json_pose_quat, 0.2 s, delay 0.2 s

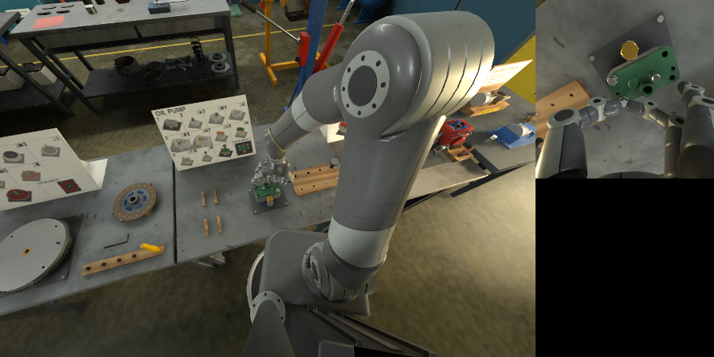R 400 188 86, 0 0 -100, 11 99 0, 6, tips 0 -17 158, 30 95 176, 0 12 160, -30 95 176. Base. Head 8 60. Camera 6 166 791, 50 7 -87, 14 -99 0
{"arm": {"position": [0.400, 0.188, 0.086], "rotation": [0.001, -0.055, -0.998, 0.001], "gripper": 0.006, "thumb": [0.000, -0.017, 0.158], "index": [0.030, 0.095, 0.176], "middle": [0.000, 0.012, 0.160], "ring": [-0.030, 0.095, 0.176]}, "base": [0.000, 0.000, 0.000], "head": [0.139, 1.047]}

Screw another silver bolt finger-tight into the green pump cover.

{"arm": {"rotation": [0.000, -0.129, -0.992, 0.000], "gripper": 0.000, "thumb": [0.000, -0.011, 0.155], "middle": [0.000, 0.003, 0.155]}, "head": [0.139, 1.045]}
